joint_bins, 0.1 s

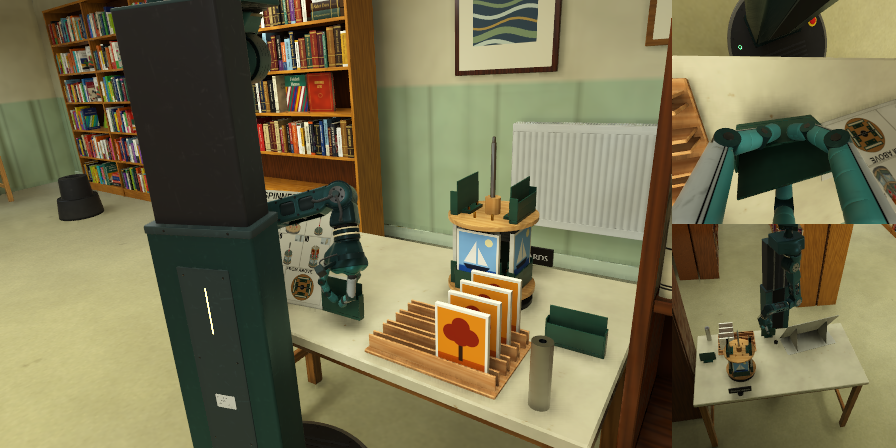R joints 80 -18 122 -26 -94 -127, 83 -174 793, 10 24 -97, 75 62 23, 17, tips 0 -13 150, 11 7 150, -20 12 154. Torso joints 705. Base. Camera -884 -548 1333, 88 34 -32, 33 -94 -8

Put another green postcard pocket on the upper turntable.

127 131 140 133 118 123 2 128 128 128 128 128 128 128 128 128 128 128 128 128
